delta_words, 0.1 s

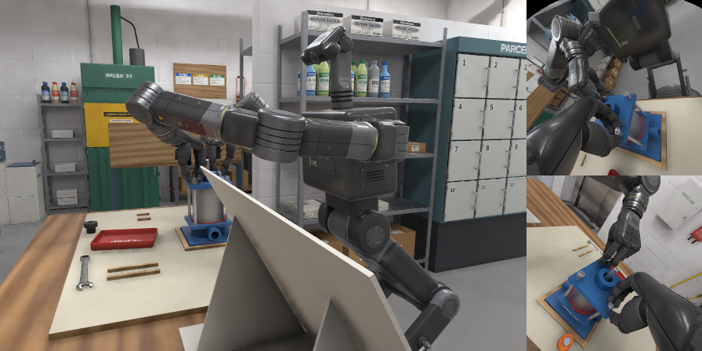R -124 159 1042, -9 99 -6, -83 -11 -55, 8, tips 7 36 123, 24 60 125, 6 59 124, -10 41 61, -21 39 55. L -177 158 926, 5 99 9, -51 11 -85, 5, tips 10 -37 123, 24 -59 126, 6 -54 124, -10 -40 57, -22 -40 52. Base. Camera 343, 0 16 99, 100 -1 0

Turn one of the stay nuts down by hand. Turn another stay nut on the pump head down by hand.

R right 3 near 1 ccw 1 open 9t510494501i499503500m500503500r500500502l500500502 L right 1 up 1 near 1 ccw 1 open 5t501503500i500497500m500497500r500500500l501500500 B500500500
